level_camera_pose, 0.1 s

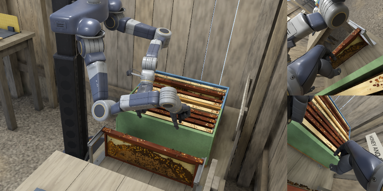R 205 753 1003, 22 98 -4, 40 -5 92, 18, tips 14 23 124, 15 70 126, 7 44 74, -10 40 66, -21 39 59. L 39 754 1074, 17 98 -13, 40 5 92, 19, tips 15 -23 125, 15 -70 125, 6 -43 74, -10 -40 66, -21 -39 59. Base. Camera 983, 3 52 85, 100 -6 0
R551688501522598496540495592018t500500500i500500500m500500500r500500500l500500500 L510688518517598487540505592019t500500500i500500500m500500500r500500500l500500500 B500500500

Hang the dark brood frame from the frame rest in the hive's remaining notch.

R546688489521598496540495592018i500499500 L505689507517598487539505592019m499499500
